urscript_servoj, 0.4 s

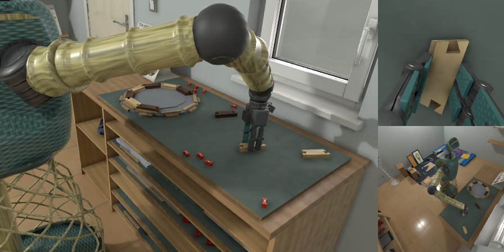R joints 123 51 35 100 -73 -60 51, 743 -408 41, 0 0 -100, -29 -96 0, 33. Torso joints 612. Base. Camera -25 -1106 625, 50 73 -46, 84 -54 5
servoj([2.1496, 0.8914, 0.6042, 1.7409, -1.2660, -1.0481, 0.8872])
rq_move(179)
set_torso([0.612])
set_base([0.000, 0.000, 0.0000])

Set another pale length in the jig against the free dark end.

servoj([2.1803, 0.8897, 0.6031, 1.7503, -1.2505, -1.0690, 0.8841])
rq_move(254)
